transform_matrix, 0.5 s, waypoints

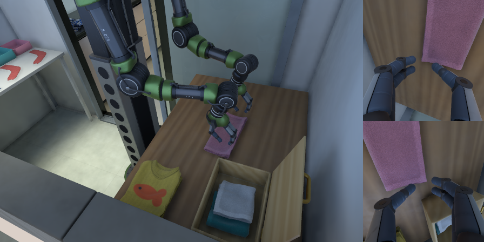R 473 -102 90, 33 0 -94, 94 0 33, 32, tips 0 -25 145, 12 24 147, -12 24 147. L 474 116 91, 33 0 -94, -94 0 -33, 32, tips 0 25 146, 12 -24 147, -12 -24 147. Base. Camera 659 -713 813, -39 61 -69, 87 48 -7
right matrix: -0.001 0.944 0.330 0.473 1.000 0.000 0.002 -0.102 0.002 0.330 -0.944 0.090; gripper: 0.032; thumb: 0.000 -0.025 0.145; index: 0.012 0.024 0.147; middle: -0.012 0.024 0.147
left matrix: -0.003 -0.945 0.328 0.474 -1.000 0.003 -0.001 0.116 0.000 -0.328 -0.945 0.091; gripper: 0.032; thumb: 0.000 0.025 0.146; index: 0.012 -0.024 0.147; middle: -0.012 -0.024 0.147
base: 0.000 0.000 0.000

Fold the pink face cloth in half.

right matrix: 0.051 0.943 0.329 0.472 0.999 -0.052 -0.007 -0.100 0.011 0.329 -0.944 0.092; gripper: 0.033; thumb: 0.000 -0.026 0.146
left matrix: -0.003 -0.940 0.342 0.472 -1.000 0.003 0.000 0.121 -0.001 -0.341 -0.940 0.094; thumb: 0.000 0.026 0.146; middle: -0.012 -0.025 0.147
